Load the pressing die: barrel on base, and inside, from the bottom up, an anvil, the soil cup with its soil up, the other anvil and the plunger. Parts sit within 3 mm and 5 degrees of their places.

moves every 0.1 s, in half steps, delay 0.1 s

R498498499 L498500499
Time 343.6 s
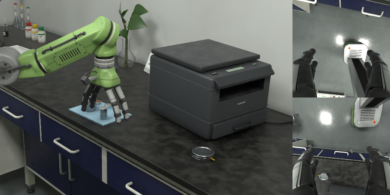C521 R469648590500600500423500564126t518426647i518574647m482574647r482426647e396610586 L342664715500600500577500436126t518574647i518426647m482426647r482574647e311618647

hold
hold
R498500499
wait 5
R499500502
R499500516t500506500i500494500m500494500r500506500
R501502536500502500500t500512500i500489500m500489500r500511500
R503506559t500511500i500489500m500489500r500511500e507500507
R502510575500502500500t500509499i500489499m500489499r500511499e510492511
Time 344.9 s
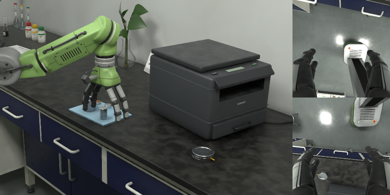C521 R469649596500600499424500565114t518435647i518565647m482565647r482435647e398611587 L342664715500600500577500436126t518574647i518426647m482426647r482574647e311618647

R500510590501504498500t500506500i500489500m500489500r500511500e510490514
R494510600503504499500t500505500i500489500m500489500r500511500
R487510603503504499500t500506500i500488500m500488500r500512500
R481510601503504499500t500507500i500489498m500489498r500511498
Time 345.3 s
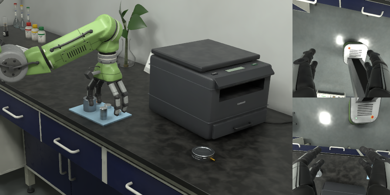C521 R469651616500600499426500567093t518443647i518552647m482552647r482447647e401610591 L342664715500600500577500436126t518574647i518426647m482426647r482574647e311618647

R475510600503504499500t500508500i500489495m500489495r500511495
R470510597503504499500t500508500i500495497m500495497r500505497
R462510594503504499500t500508498i500497496m500497496r500503496
R456508593503504499500t500509494i500499498m500499498r500501498
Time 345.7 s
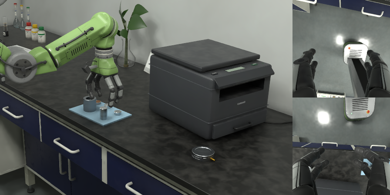C521 R464654638500600499428500569072t518453647i518541643m482541643r482459643e404613597 L342664715500600500577500436126t518574647i518426647m482426647r482574647e311618647

R450508591502504501500t500503500i500490497m500490497r500510497
R444508588502504501500t500502499i500500499m500500499r500500499
R439510585t500501498
R435510580503502499500
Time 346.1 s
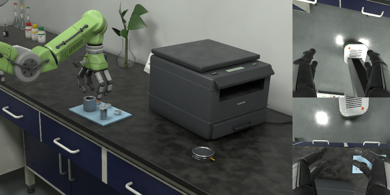C521 R453656658500600499430501571062t518458644i518536641m482536641r482464641e404615604 L342664715500600500577500436126t518574647i518426647m482426647r482574647e311618646

R429508576503504499500i500502501m500502501r500498501
R426508572502504501500
R422508567502504501500
R417508564
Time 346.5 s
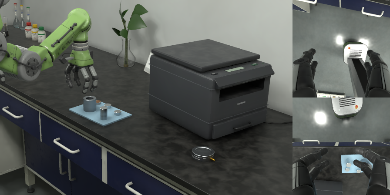C521 R438659675500600499432501573064t518460641i518540641m482540641r482460641e401617612 L342664715500600500577500436126t518574647i518426647m482426647r482574647e311618646

R413508559502502501500
R415508553502504501500
R423508544
R433506536502502501500
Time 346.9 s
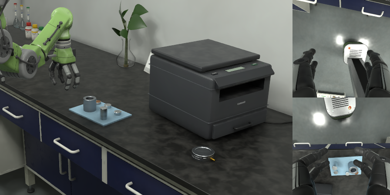C521 R420661688501600499434501575063t518460641i518540642m482540642r482460642e397618618 L342664715500600500577500436126t518574647i518426647m482426647r482574647e311618646

R448504526
R466502516
R482500505
hold
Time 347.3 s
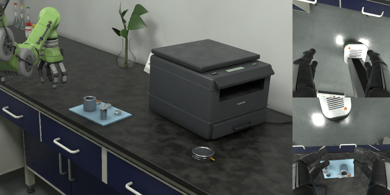C521 R410662694500600499434501575063t518460641i518540642m482540642r482460642e395618621 L342664716500600500577500436126t518574647i518426647m482426647r482574647e311618646

hold
hold
hold
hold
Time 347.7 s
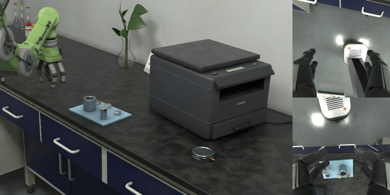C521 R410662694500600500434500575063t518460641i518540642m482540642r482460642e395618621 L342664715500600500577500436126t518574647i518426647m482426647r482574647e311618646

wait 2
R500502496e501498498 L499502497e501508503
R500516496e501510498 L499516497e501520503
R499534497e499526497 L499532497e500528500
R498536499e500532500 L501536498e500532500
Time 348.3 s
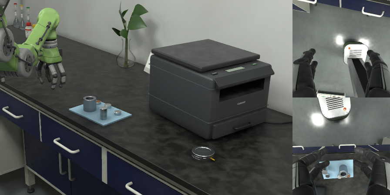C521 R410665694500600500434500575063t518460641i518540642m482540642r482460642e395621620 L342667715500600500577500436126t518574647i518426647m482426647r482574647e311622646

R498532499e500530500 L501532498e500532500
R501528498e500530500 L499528497e500530500
R501526498e500530500 L499526497e500528500
R499516497e501526503 L499516497e501524503
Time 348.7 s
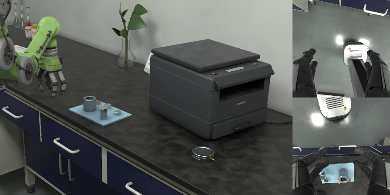C521 R410672694500600500434500575063t518460641i518540642m482540642r482460642e395628620 L342674716500600500577500436126t518574647i518426647m482426647r482574647e311628646

Re501514503 Le502514504
hold
hold
hold
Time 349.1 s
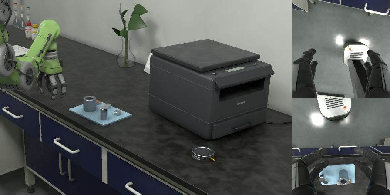C521 R410673694500600500434500575063t518460641i518540642m482540642r482460642e395629621 L342675715500600500577500436126t518574647i518426647m482426647r482574647e311630647

hold
hold
Le502512504
Re501504503 Le503524507
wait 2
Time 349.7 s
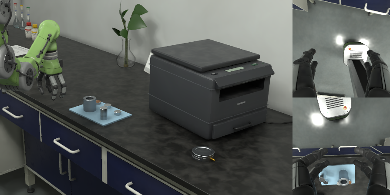C521 R410673694500600500434500575063t518460641i518540642m482540642r482460642e395630621 L342675715500600500577500436126t518574647i518426647m482426647r482574647e312633647

hold
hold
hold
B504500500
B513499500
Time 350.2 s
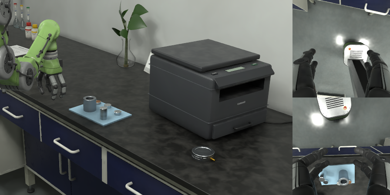C521 R410673694500600500434500575063t518460641i518540642m482540642r482460642e395630621 L342675715500600500577500436126t518574647i518426647m482426647r482574647e312633648

B525497500
B535495500
B543495500
B549495500
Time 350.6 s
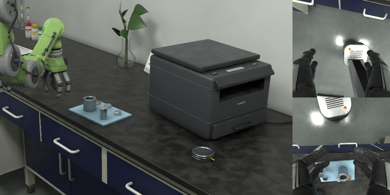C521 R418673701501600500434500575063t518460641i518540642m482540642r482460642e406630631 L350675723500600500577500436126t518574647i518426647m482426647r482574647e322633658

B551494500
B549494500
B544495500
B538496500
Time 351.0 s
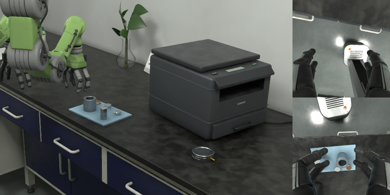C521 R435674718500600499434500575063t518460641i518540642m482540642r482460642e421630646 L367676739500600500577500436126t518574647i518426647m482426647r482574647e338633672

B529497500
B518498500
hold
hold
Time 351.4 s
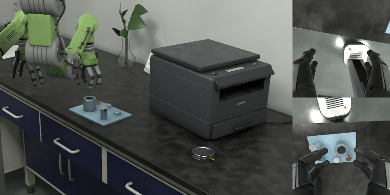C521 R443674725500600499434500575063t518460641i518540642m482540642r482460642e427630651 L375676747500600500577500436126t518574647i518426647m482426647r482574647e344633678

R496498495 B500500500
R502516501
R510538506
R514556511
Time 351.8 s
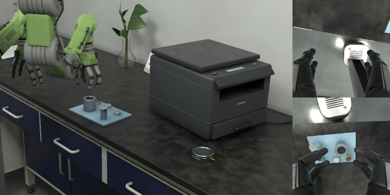C521 R442676725500600500434500575063t518460641i518540642m482540642r482460642e428631652 L374675746500600500577500436126t518574647i518426647m482426647r482574647e344633678

R512564510
R507562504503500499500
R499556497
R497546493
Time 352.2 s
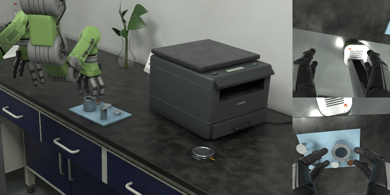C521 R445690727500600499434500575063t518460641i518540642m482540642r482460642e428635652 L375676747500600500577500436126t518574647i518426647m482426647r482574647e344633678

R498534496
R501518498
hold
R501500498
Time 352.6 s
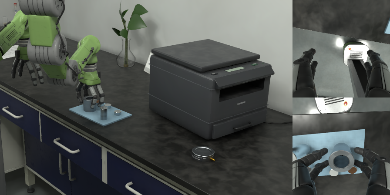C521 R444696727500600500434500575063t518460641i518540642m482540642r482460642e428637651 L374675746500600500577500436126t518574647i518426647m482426647r482574647e344633678

Rt500502498i500498496m500498496r500502496
Rt500506493i500495493m500495493r500505493
hold
Ri500496493m500496493r500504493
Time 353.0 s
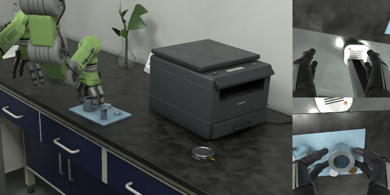C521 R444696727500600500434500575055t518464637i518536637m482536637r482464637e428637651 L374675746500600500577500436126t518574647i518426647m482426647r482574647e344633678

Ri500496495m500496495r500504495
Rt500500498i500496496m500496496r500504496
Rt500501497i500495498m500495498r500505498
Rt500503497i500501500
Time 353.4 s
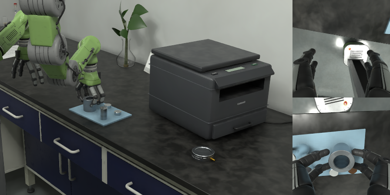C521 R444696727500600500434500575049t518466633i518531631m482531631r482469631e428637651 L374675746500600500577500436126t518574647i518426647m482426647r482574647e344633678

Rt500504498i500501500m500495500r500505500
Rt500504499m500495500r500505500
Rt500504500m500500501r500505500
Rt500499501i500499500m500499500r500501500
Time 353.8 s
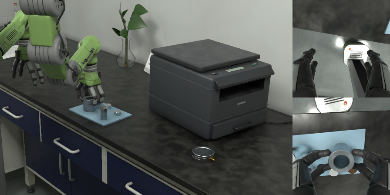C521 R445696727500600500434500575046t518470631i518532631m482528631r482474631e428637651 L374675746500600500577500436126t518574647i518426647m482426647r482574647e344633678

Rt500504499i500490497m500490496r500509497
Rt500510496i500481492m500481491r500517492
Rt500515494i500476489m500476487r500522488
Rt500514494m500477488
Ri500478490
hold
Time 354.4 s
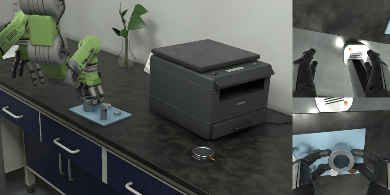C521 R445696727500600500434500575043t519471631i518530630m482526630r482475631e428637651 L374675746500600500577500436126t518574647i518426647m482426647r482574647e344633678

hold
R499480497
R499458497
R500430500
R506414494
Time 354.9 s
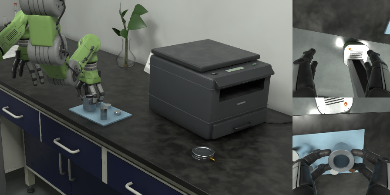C521 R445691726500600500434500575044t519470632i518530631m482524630r482476630e428635651 L374675747500600500577500436126t518574647i518426647m482426647r482574647e344633678

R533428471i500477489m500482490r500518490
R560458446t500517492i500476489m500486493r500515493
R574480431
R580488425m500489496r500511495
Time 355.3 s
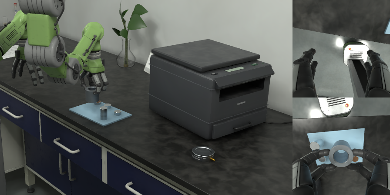C521 R453680718500600501434500575047t519469633i518532631m482517627r482483627e430634645 L374675747500600500577500436126t518574647i518426647m482426647r482574647e344633678

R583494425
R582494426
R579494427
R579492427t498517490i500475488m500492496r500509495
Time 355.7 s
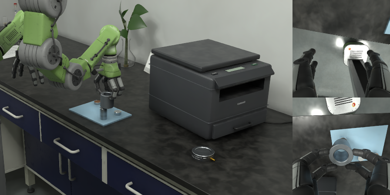C521 R471679702500600501434499575047t520469633i518531631m482517628r482483628e433635636 L375675746500600500577500436126t518574647i518426647m482426647r482574647e344633678

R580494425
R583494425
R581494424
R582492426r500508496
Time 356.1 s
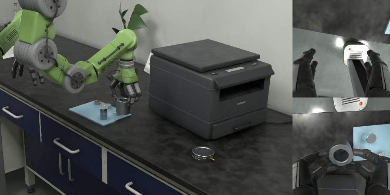C521 R488680686499600501434499575047t517468631i518532631m482517628r482483628e436635631 L374675746500600500577500436126t518574647i518426647m482426647r482574647e344633678

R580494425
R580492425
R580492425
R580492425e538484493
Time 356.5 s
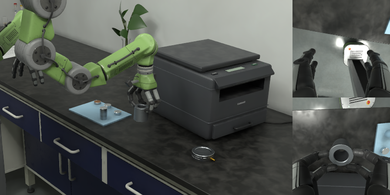C521 R505680670499600501434499575048t517468631i518532631m482517628r482483628e443633629 L375675746500600500577500436126t518574647i518426647m482426647r482574647e344633678

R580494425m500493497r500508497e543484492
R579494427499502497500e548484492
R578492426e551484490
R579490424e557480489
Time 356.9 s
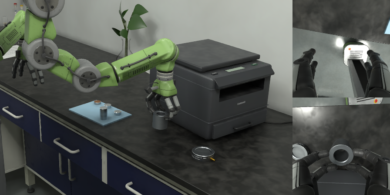C521 R523680654500600501434499576048t517468631i518532631m482517628r482483628e453630627 L375675746500600500577500436126t518574647i518426647m482426647r482574647e344633678

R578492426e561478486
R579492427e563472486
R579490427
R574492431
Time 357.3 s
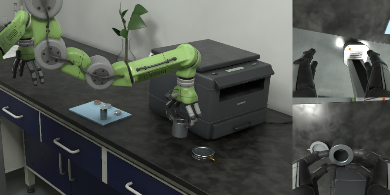C521 R540680638499600501434499576048t517468631i518532631m482517628r482483628e467624623 L375675746500600500577500436126t518574647i518426647m482426647r482574647e344633678

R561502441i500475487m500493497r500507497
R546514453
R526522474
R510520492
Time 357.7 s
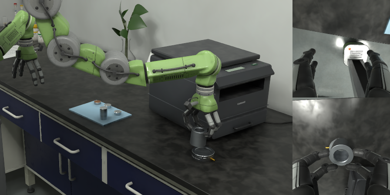C521 R553684626499600501434499575048t517468631i518532631m482517629r482484628e476621620 L375675746500600500577500436126t518574647i518426647m482426647r482574647e344633678

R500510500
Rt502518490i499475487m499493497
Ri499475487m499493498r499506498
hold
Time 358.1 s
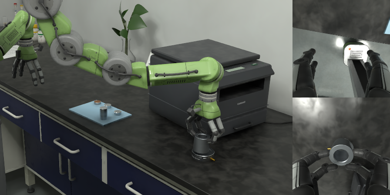C521 R554687625500600501434500576047t518468631i518532631m482517629r482484628e476621620 L375675746500600500577500436126t518574647i518426647m482426647r482574647e344633678

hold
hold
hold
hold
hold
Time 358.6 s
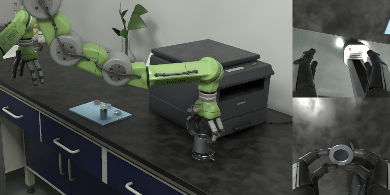C521 R554687625500600501435500576047t520469631i518532631m482516629r482484629e476622620 L375675746500600500577500436126t518574647i518426647m482426647r482574647e344633678

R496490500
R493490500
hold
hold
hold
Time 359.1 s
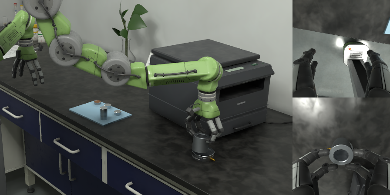C521 R553686625500600501435500576047t520469631i518532631m482516629r482484629e475622620 L375675746500600500577500436126t518574647i518426647m482426647r482574647e344633678

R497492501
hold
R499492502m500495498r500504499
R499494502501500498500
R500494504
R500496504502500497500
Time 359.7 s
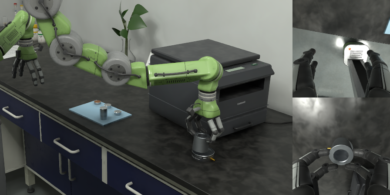C521 R554687626501600501435500576047t520469631i518532631m482516630r482484629e476622620 L375675746500600500577500436126t518574647i518426647m482426647r482574647e344633678

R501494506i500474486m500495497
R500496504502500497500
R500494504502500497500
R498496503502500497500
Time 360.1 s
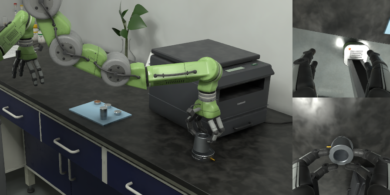C521 R555687627504600503434500576047t520469631i518532631m482516630r482484629e475623620 L375675746500600500577500436126t518574647i518426647m482426647r482574647e344633678

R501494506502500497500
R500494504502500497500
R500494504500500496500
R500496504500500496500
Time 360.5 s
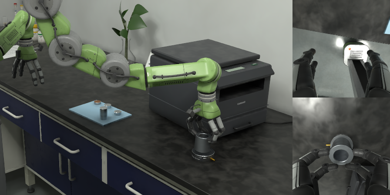C521 R555687628506600504435501576047t520469631i518532631m482516629r482484629e474624620 L375675746500600500577500436126t518574647i518426647m482426647r482574647e344633678

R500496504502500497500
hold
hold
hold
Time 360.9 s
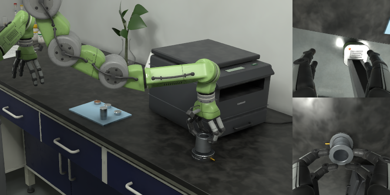C521 R556688629508600505435501576047t520468631i518532631m482516629r482484629e473624620 L375675746500600500577500436126t518574647i518426647m482426647r482574647e344633678

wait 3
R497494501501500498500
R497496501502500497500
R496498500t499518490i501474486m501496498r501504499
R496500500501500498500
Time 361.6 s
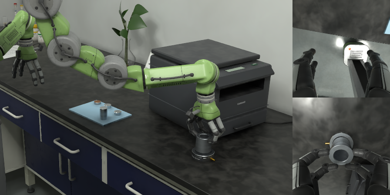C521 R556688629510599507435501576047t520469631i518532631m482516629r482484629e473625619 L375675746500600500577500436126t518574647i518426647m482426647r482574647e344633678

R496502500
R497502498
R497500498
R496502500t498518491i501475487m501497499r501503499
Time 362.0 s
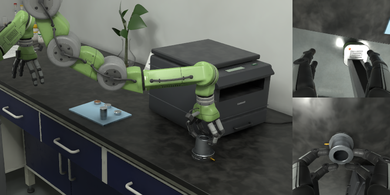C521 R556690629510599507435501576047t521468630i518532630m482515629r482485630e472625619 L375675746500600500577500436126t518574647i518426647m482426647r482574647e344633678

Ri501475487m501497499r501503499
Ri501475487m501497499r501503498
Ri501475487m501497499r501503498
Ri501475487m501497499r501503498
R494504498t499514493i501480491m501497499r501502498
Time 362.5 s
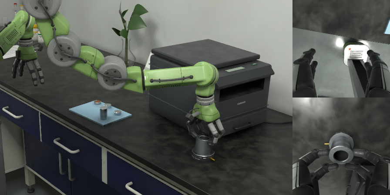C521 R556690629510599507435502576047t520468630i518532630m482515629r482485630e473625619 L375675746500600500577500436126t518574647i518426647m482426647r482574647e344633678

Rt499505498i500492498m500499500r500501500
R494504498500500500500t500499501i500500501m500501500r500499500
Ri500501502r500499500
Rt501499503i500501504m500503500r500497500
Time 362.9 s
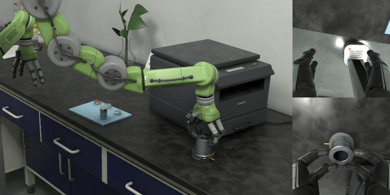C521 R556690629511599507435502576051t520467631i518534631m482516630r482484630e473625620 L375675746500600500577500436126t518574647i518426647m482426647r482574647e344633678

Rt501498505i500502505m500503500r500497500
Rt501495507i500505508m500509500r500491500
Rt500491513i500509514m500522506r500479505
Rt499494510i500506510m500527511r500476508
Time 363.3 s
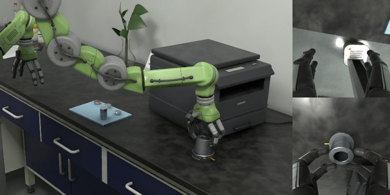C521 R556691629510599507435502576063t521461639i518540640m482525631r482476631e472626619 L375675746500600500577500436126t518574647i518426647m482426647r482574647e344633678

Rt498498504i500502503m500518509r500481509
Rt498501498i500497497m500505505r500493506
Rt499503496i500496495m500497501r500501503
Rt499502496r500503501
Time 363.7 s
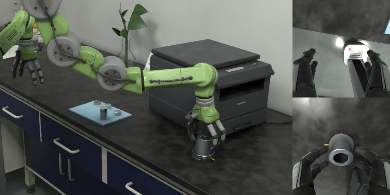C521 R556691629510599507435502576064t519460643i518540642m482541640r482459640e472626619 L375675746500600500577500436126t518574647i518426647m482426647r482574647e344633678

R497498498498500503500
R493500496493500507500i500500499
R493500496492500509500
R493502496493500512500
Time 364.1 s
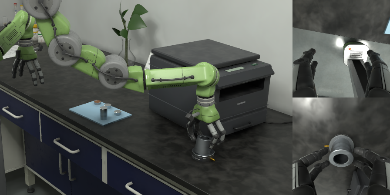C521 R555691628506600503435501576061t518461640i518539640m482539640r482460640e475624620 L375675746500600500577500436126t518574647i518426647m482426647r482574647e344633678

R493502496493500512500
R493502496491500511500
R493500496491500511500
R492500495491500511500
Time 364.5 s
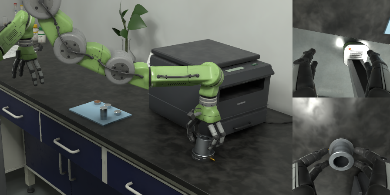C521 R554692627497600497435500576061t518461640i518539640m482539640r482460640e480620622 L375675746500600500577500436126t518574647i518426647m482426647r482574647e344633678

R490502496494500510500
R492500497495500508500
hold
hold
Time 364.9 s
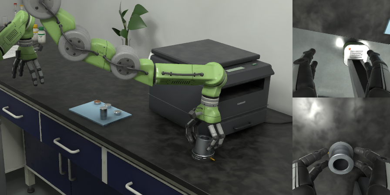C521 R553693627491599493435499576061t518461640i518539640m482539640r482460640e483617623 L375675746500600500577500436126t518574647i518426647m482426647r482574647e344633678

hold
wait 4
R500500500
hold
hold
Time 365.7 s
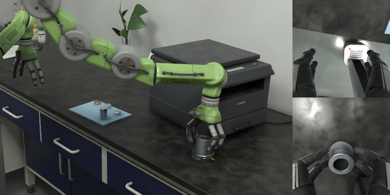C521 R553693627491599493435499576061t518461640i518539640m482539640r482460640e483617623 L375675746500600500577500436126t518574647i518426647m482426647r482574647e344633678

hold
R501500503
R504500505
R504498505
hold
